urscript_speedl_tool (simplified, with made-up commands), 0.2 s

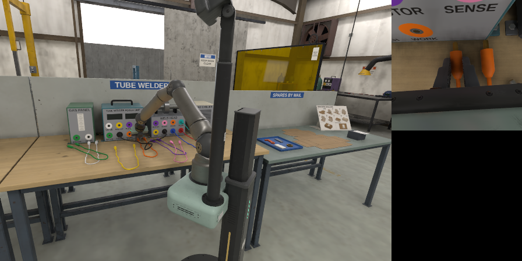R -394 514 1447, -26 82 51, 89 0 45, 18. Base. Camera 530, 1 28 96, 100 -5 0

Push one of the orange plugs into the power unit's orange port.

speedl(in_tool([0.003, 0.001, -0.010, 0.00, 0.00, 0.00]), a=5)
rq_move(255)
set_base([0.000, 0.000, 0.00])
